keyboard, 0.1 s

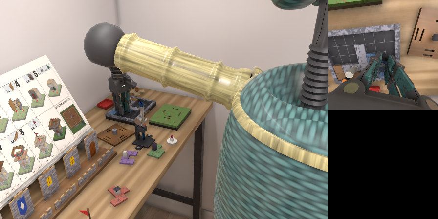R -202 709 1297, 0 100 0, -74 0 -67, 18. Base. Camera 1574, -1 49 87, 100 3 0

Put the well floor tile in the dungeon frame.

> x6
